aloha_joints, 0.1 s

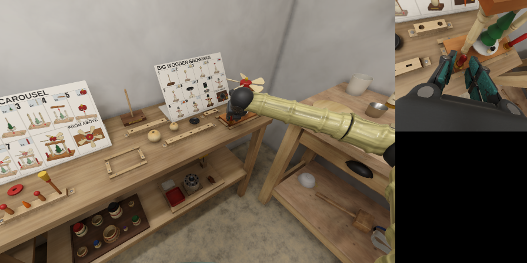R joints 85 46 95 109 50 77 70, 857 -174 894, 64 -5 -77, -6 -100 1, 30. Torso joints 539. Base. Head 0 40. Camera 136 -1 1397, 76 0 -64, 0 -100 0
[1.482, 0.806, 1.655, 1.900, 0.874, 1.346, 1.215, 0.26, 0.539, 0.000, 0.000, 0.000, 0.002, 0.700]

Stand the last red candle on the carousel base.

[1.506, 0.825, 1.668, 1.940, 0.906, 1.376, 1.215, 0.26, 0.538, 0.000, 0.000, 0.000, 0.002, 0.700]
